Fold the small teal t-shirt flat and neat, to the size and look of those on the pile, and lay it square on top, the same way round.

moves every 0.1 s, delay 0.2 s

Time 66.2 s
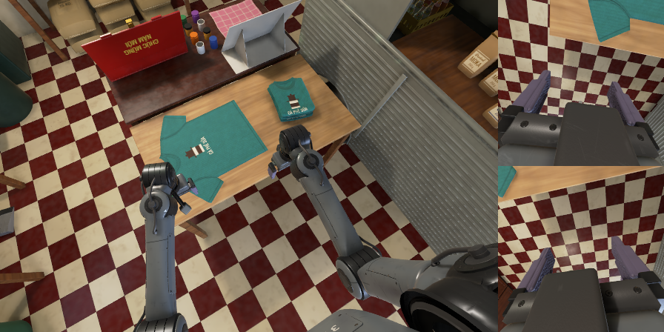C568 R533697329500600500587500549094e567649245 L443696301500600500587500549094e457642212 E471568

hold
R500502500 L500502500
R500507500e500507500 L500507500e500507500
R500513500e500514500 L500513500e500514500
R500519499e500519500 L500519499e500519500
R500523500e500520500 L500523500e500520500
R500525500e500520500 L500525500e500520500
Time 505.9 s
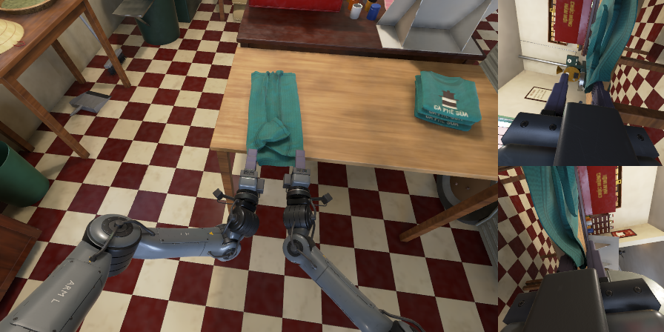C558 R542656360513500599500400500017e576640232 L504652358513495599501600505040e432617279 E508558

R500502500500500500496 L498501505
R500502500 L498501505
R500502500500500500497 L499501505499500500500
R500503500 L499502506498500500500
R500503500 L500502507
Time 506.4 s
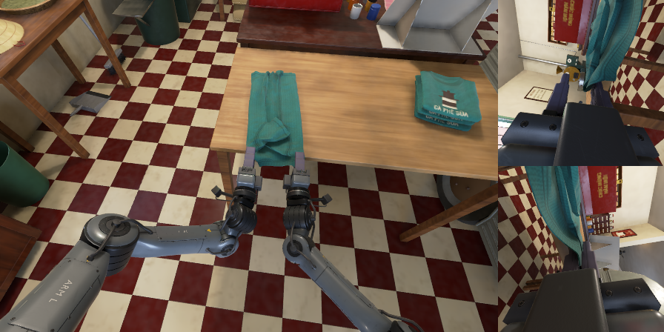C558 R542657360513500599500400500007e576640232 L503652360513495599501600505037e431617279 E508558

R500502500 L500501507499500500500
R500502500 L500501506
L500501505499500501500
R500501500 L501501504
L500501502499500500500
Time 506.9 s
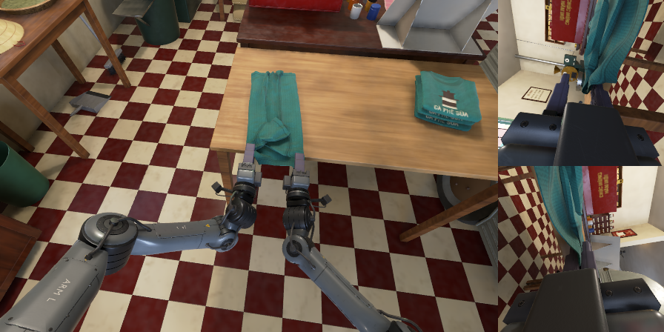C558 R542658360513500599500400500007e575641232 L503653364513498599500600502037e431617279 E508558

hold
L500500500
hold
hold
hold
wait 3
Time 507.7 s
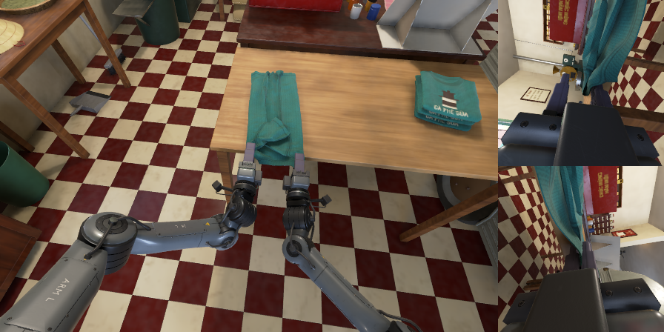C558 R542658360513500599500400500007e575641232 L503653364513498599500600502037e431616280 E508558

hold
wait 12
L500500500502500500500
L500500499503500500500
L501501499505500499500
L501501499507500499500
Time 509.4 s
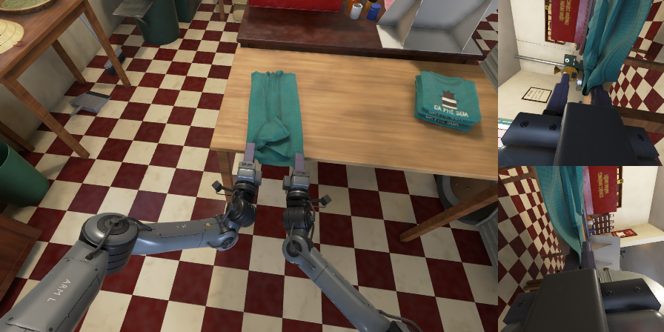C558 R542658360513500599500400500007e575641232 L503653364513496599500600504037e432617279 E508558

R500500500 L501501498508500499500
L501500498509500499500
L500500499509500499500
L500500498509500499500
L501501498509500499500
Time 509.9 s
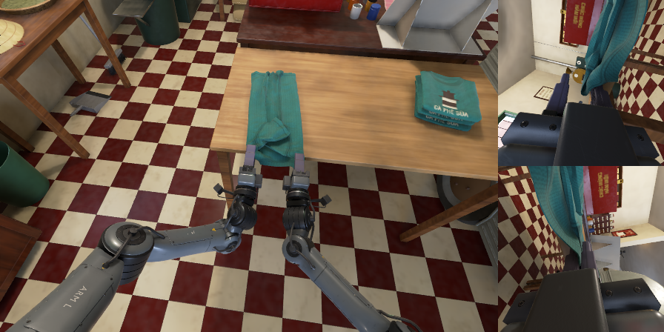C558 R542658360513500599500400500007e575641232 L503653364513480597503598519037e440622275 E508558

L501501498509500498500
L501500498509499498500
L501502497508499499500
L501508497507500500500e535511476
L500503498507500500500
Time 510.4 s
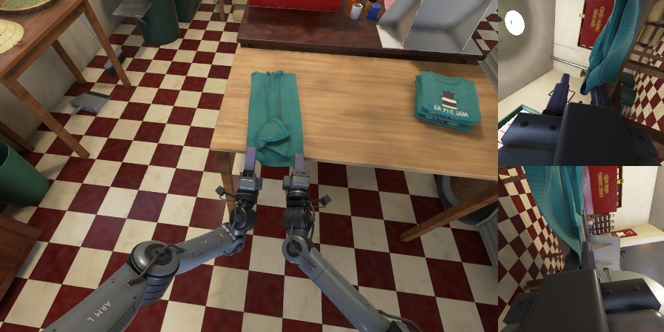C558 R542658360513500599500400500007e575641232 L504654362511464593505593536037e454629265 E508558

L501492500506500499500e521505482
L500495500504500499500e498500501
L497497501503499499500e492499507
L496500502501499500500e496499504
Le498499501
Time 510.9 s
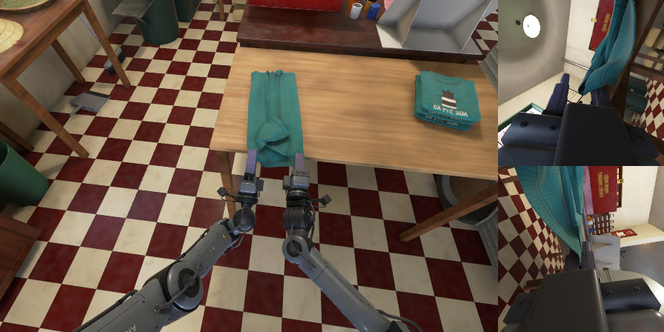C558 R542658360513500599500400500007e575641232 L504653361511455589506589545037e462631259 E508558

hold
hold
L500500500
L500500500500500500497
hold
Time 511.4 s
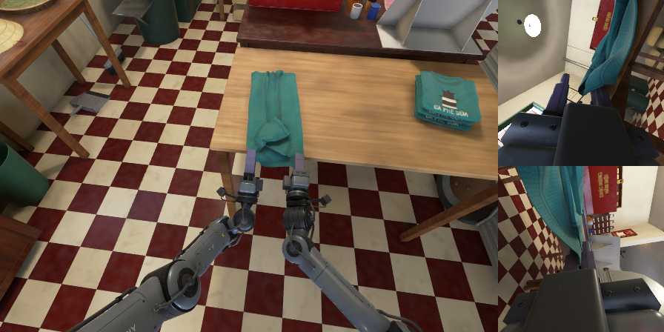C558 R542658360513500599500400500007e575641232 L504653362511455589506589545037e462631260 E508558

L500501500
L500502501499500500500
L500503502497500501488
L500504502497500501500
L500504502497500500492
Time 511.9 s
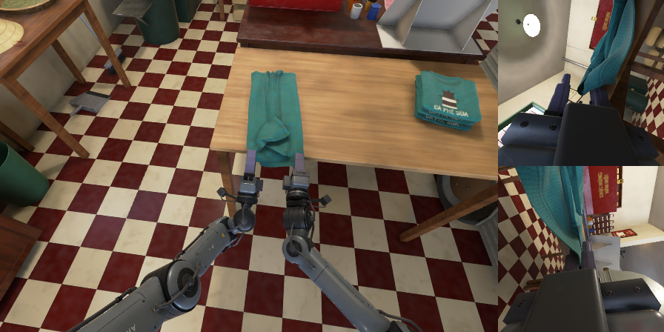C558 R542658360513500599500400500007e575641232 L504654362511457590505590543022e461631261 E508558

L501504501497500500500
L501503502498500500495
L500503502498500501500
L500504501497500501497e496498504
L500504502497500500500e497499502
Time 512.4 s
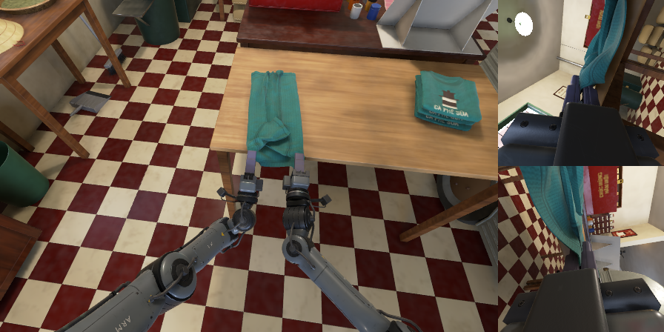C558 R542658360513500599500400500007e575641232 L504656363511461592505592538009e459629264 E508558

L501504501497500500500e497500502
L500503501
L500502501499500500500
hold
L500500501
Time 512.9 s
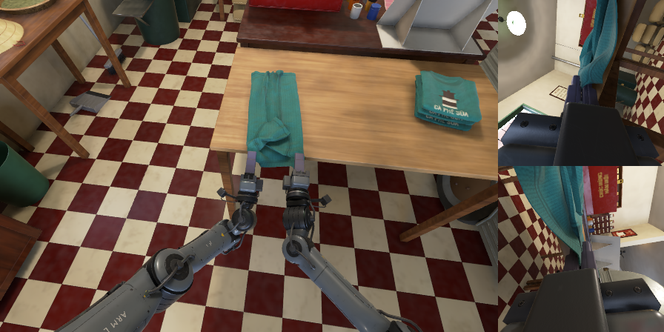C558 R542658360513500599500400500007e575641232 L504658364511465593504594534006e458629264 E508558

hold
hold
hold
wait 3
L500499500499500500500
R500499499 L500499499497500500500
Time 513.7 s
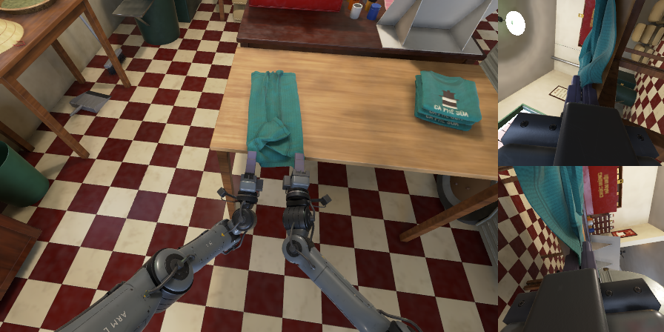C558 R542658360513500599500400500007e575641232 L504658364511465593504594534006e458629264 E508558

R499497498 L499498499496500501500
R499497498 L499496499496500501500e481492514
R500496497 L499496498495500501500e479492512
R500495496499500500500 L500494497493501501500e477490515
R500494496 L500492496492501501500e475488515
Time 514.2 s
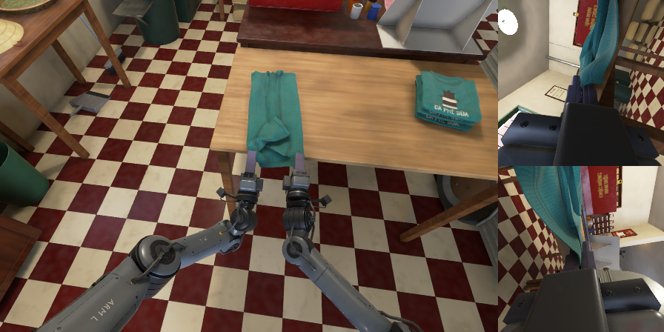C558 R542656359513500599500400500007e576641231 L504657363512473596503596527006e449625272 E508558

R500492496 L499491497492500501500e475489513
R500491495499500500500 L499490496491500501500e476488512
R499489495 L500490495490500501500e477485512
R500488495499500500500 L500489495490500501500
R500489495 L499489495490500501500
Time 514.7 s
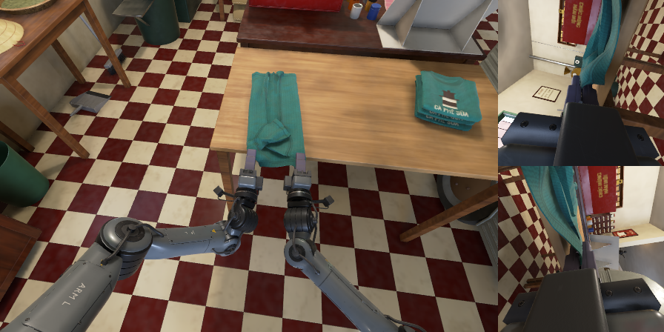C558 R542652357513502599500400502007e579641230 L504652361512490599501599510006e435617279 E508558

R499488495498500500500 L499488495491500501500
R499488494497500501500 L500487495491500501500
R500487494496500501500 L500486494492500501500
R500486494494500501500 L499485494493500501500
R499484494493500501500 L499485494494500501500
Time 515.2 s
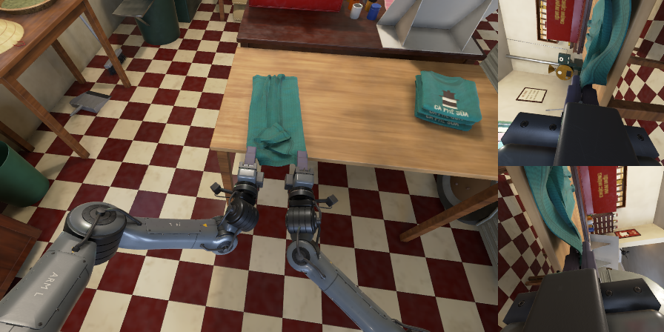C558 R542645353513507599501400507007e583640228 L503644357512507599499600493006e425610283 E508558

R499483494494500501500 L499483494494500500500e488486505
R499483495494500500500 L499483494494500501500
R499482495494500500500 L500483495494500501500
R500482495494500501500 L499484495493500501500
R500483495493500501500 L499484495493500501500
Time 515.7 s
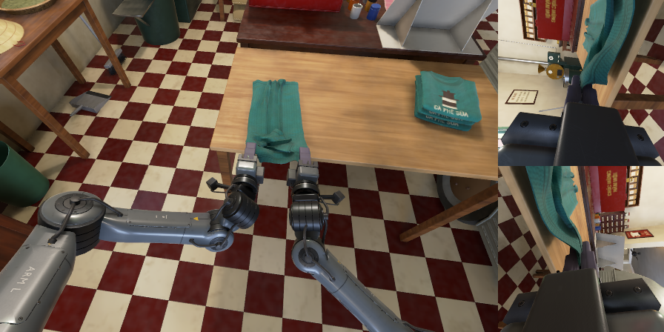C558 R541636350512520597502402519007e585639229 L503635354512519597498598481006e418604285 E508558

R499484495494500501500 L499484495494500500500
R499484495495500501500 L499484496495500500500
R499485496495500501500 L500485496495500501500
R500484497495500501500 L500485496495500501500e491504495
R500484497495500500500 L500485496495501500500e492507494
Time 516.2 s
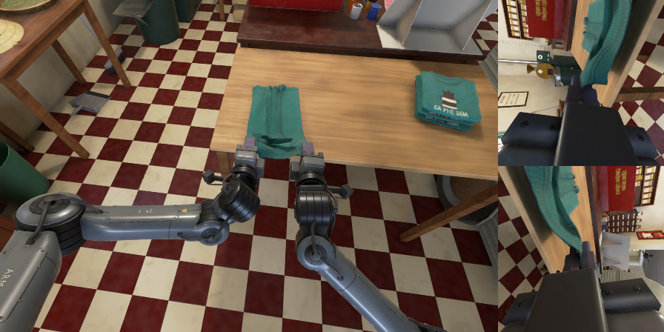C558 R541627347512531595504405530007e585638232 L502626351512531594496595469006e412604284 E508558

R499485496495500500500 L499485496496501500500e496512492
R499486496496500501500 L499486497496500501500e500514492
R500487497496500501500 L500487497496500501500
R500488498496501500500 L501488497496500500500
R499490498497500500500 L500490498497500500500
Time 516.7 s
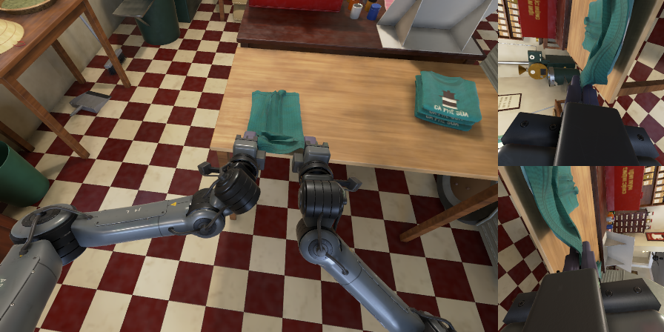C558 R541618346511539591505408539007e585634238 L502618349512539591495592462006e411609280 E508558

R500491499497500501500 L500491499498500500500
R500493499 L499493499498500500500
R500495499498500500500 L499495499498500500500
R501497499 L500497499
hold
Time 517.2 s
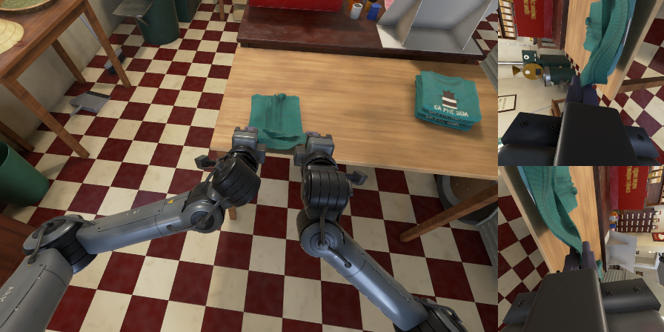C558 R540614345511543589506410543007e585631242 L502614349512543589495590457006e413615277 E508558

L500499500
hold
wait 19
R499502499499500500500 L500502500498500501500
R499504499498500500500 L500504499497500501500
R500506498496500500500 L500506497497500500500
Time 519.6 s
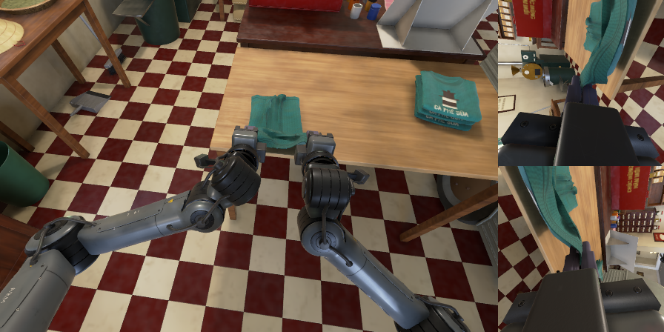C558 R540614345511544589506410544007e586631243 L502613349512544589495590457006e414616276 E508558

R500507497496500501500 L500507497496500500500
R500507497496500501500 L500508497496500501500
R500507497496500501500 L499508497496500501500
R500506498496500500500 L499506498496500500500
R499505498497500500500 L500505498497500500500
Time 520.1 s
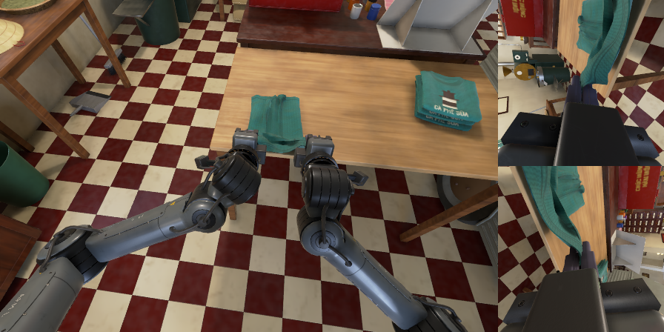C558 R540617343511550586507413550007e584632242 L502617347511550586494587450006e417621273 E508558

R500503499
hold
hold
hold
hold
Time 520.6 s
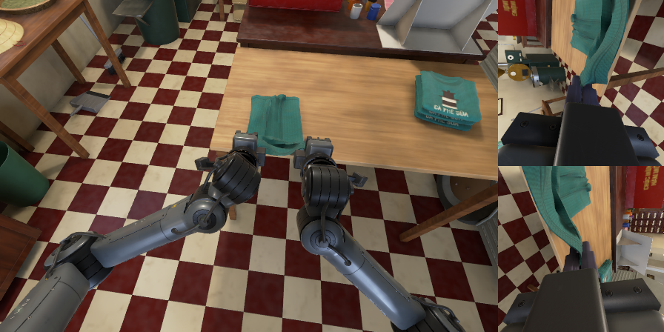C558 R540619343511553584507415552007e584632242 L502619347511553584494585447006e418623272 E508558

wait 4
B504500500
B514500500
B528500500
B542500500
B551500500
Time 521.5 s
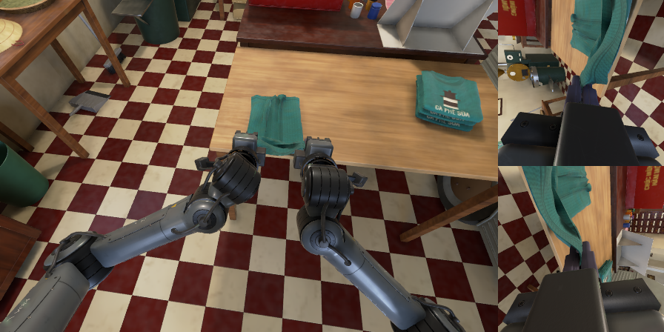C558 R540619342511553584507415553007e584631243 L502619346511553584493585447006e418623272 E508558

B556500500
B556500500
B553501499
B545501499
B533500500
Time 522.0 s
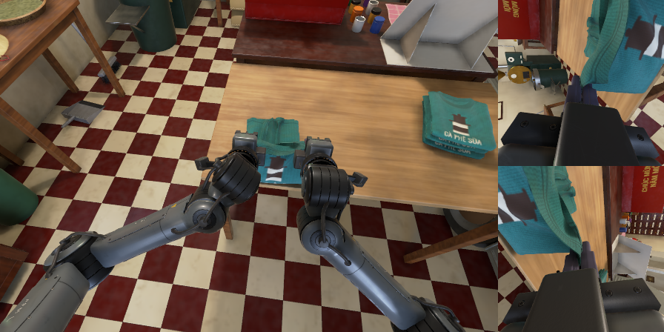C558 R540619343511553584507415552007e584632242 L502619347511553584494585447006e418623271 E508558

B518500500
hold
hold
hold
hold
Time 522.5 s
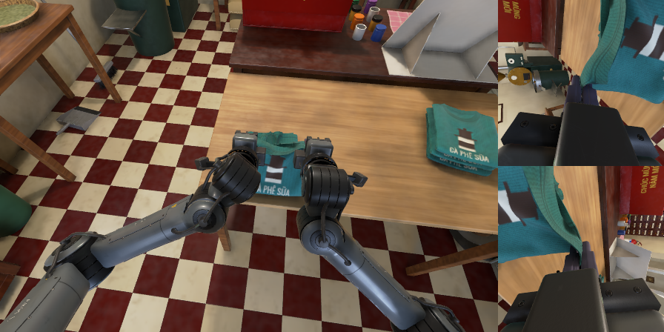C558 R540619343511553584507415553007e584632242 L502619346511553584494585447006e418623272 E508558

hold
hold
hold
hold
hold
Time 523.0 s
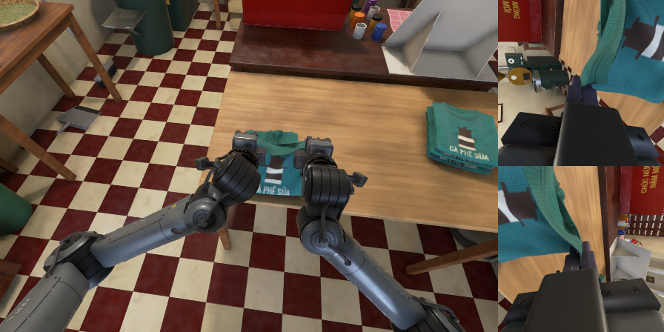C558 R540619343511553584507415552007e584632242 L502619347511553584494585447006e418623272 E508558

hold
hold
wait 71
R500501501 L500501501
R500502502499500500500 L500502502499500500500
R501503503498500500500 L500502503498500500500
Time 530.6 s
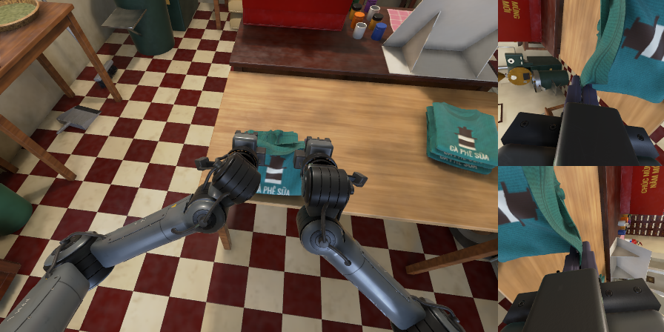C558 R540619343511553584507415552007e584632242 L502619347511553584494585447006e418623272 E508558

R501503503497500501500 L501503503497500500500
R501504504496500501500 L501505504497500501500
R501505506496500500500 L500506505496500501500
R500506507496500500500 L500506506495500501500
R501507507495500501500 L501507507495500501500
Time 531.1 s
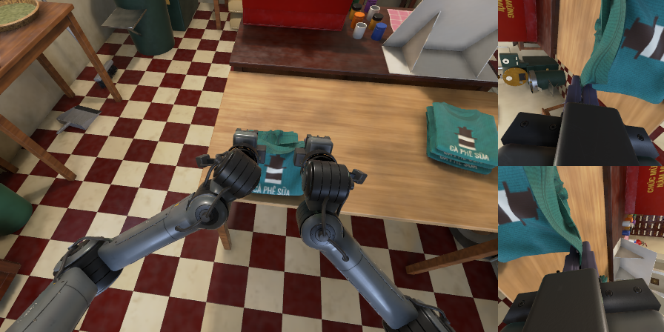C558 R541621345510557581507418557007e579634242 L502621349511557581493582443006e423627269 E508558

R502508507495500501500 L501509507495500501500
R501510508494500501500 L500510507494500501500
R501509508494500501500 L500509508494500501500
R501509508494500500500 L500509508494500500500
R501509508493500500500 L500510508494500501500
